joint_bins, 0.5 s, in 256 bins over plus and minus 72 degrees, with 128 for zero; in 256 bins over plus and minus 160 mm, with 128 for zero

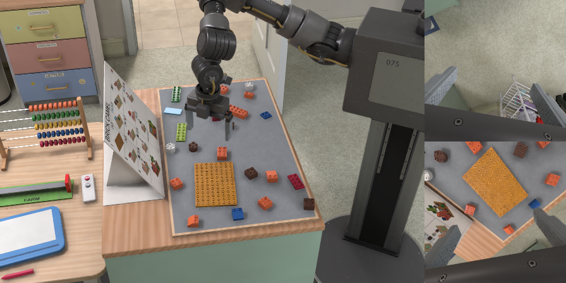R joints -21 119 16 119 -70 20 132, 383 -500 1043, 0 0 -100, 0 100 0, 110. L joints 126 26 -127 89 -72 33 148, 571 271 1095, 0 0 -100, 0 100 0, 110. Torso joints 732. Base. Camera 1451 40 2035, -68 -34 -65, -43 90 -2

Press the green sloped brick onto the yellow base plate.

129 128 128 129 128 128 128 255 128 128 128 129 128 128 128 255 128 128 128 97
